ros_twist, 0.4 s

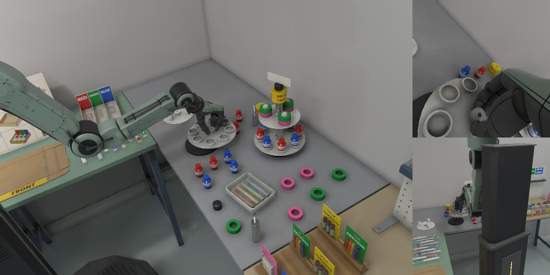R 692 -146 98, 0 0 -100, 100 6 0, 19, tips 19 36 148, 31 75 150, 8 74 150, -14 52 68. Base. Camera 42 -989 893, 46 63 -62, 73 -67 -14

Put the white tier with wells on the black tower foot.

twist: {linear: {x: -0.035, y: 0.093, z: -0.010}, angular: {x: 0.00, y: 0.00, z: 0.00}}
gripper: {position: 0.004}
thumb: {thumb_x: 0.000, thumb_y: 0.000, thumb_z: 0.000}
index: {index_x: 0.000, index_y: 0.000, index_z: 0.000}
middle: {middle_x: 0.000, middle_y: 0.000, middle_z: 0.000}
ring: {ring_x: 0.000, ring_y: 0.000, ring_z: 0.000}
cmd_vel: {linear: {x: 0.000, y: 0.000}, angular: {z: 0.000}}
